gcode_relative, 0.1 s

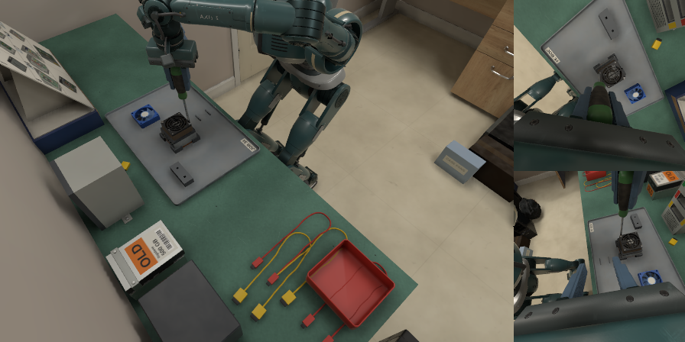R 414 -78 231, 0 70 -71, 100 0 1, 47. L 498 74 222, 1 -1 -100, 69 -72 2, 29. Base. Camera 769 726 778, -36 -45 -82, -77 64 -1

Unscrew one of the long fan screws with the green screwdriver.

T2 G91 G1 X-0.1 Y0.7 Z0.1 A0.0 B0.2 C12.8 S0.3
